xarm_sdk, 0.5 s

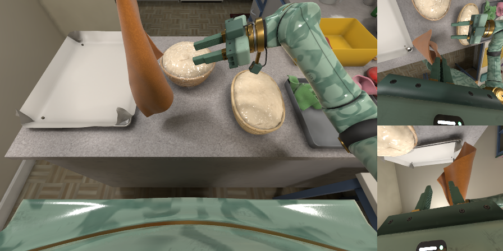R 488 -25 234, 11 92 -38, -99 6 -13, 40. L 447 104 410, 1 -31 -95, -38 -88 28, 3. Base. Head 0 60. Camera 119 0 499, 50 0 -87, 0 -100 0
right.set_servo_cartesian([487.5, -25.2, 234.4, -160.6, 66.4, -75.5])
right.set_gripper_position(312)
left.set_servo_cartesian([447.2, 104.3, 409.9, 163.5, -7.1, -21.5])
left.set_gripper_position(25)
base.move(0.0, 0.0, 0.0)
head.move(0.1, 60.1)

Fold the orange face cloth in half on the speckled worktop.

right.set_servo_cartesian([513.1, 30.3, 235.3, -146.3, 63.7, -47.4])
left.set_servo_cartesian([447.4, 104.5, 409.9, 163.4, -7.1, -21.5])
left.set_gripper_position(45)
base.move(0.0, 0.1, 0.0)
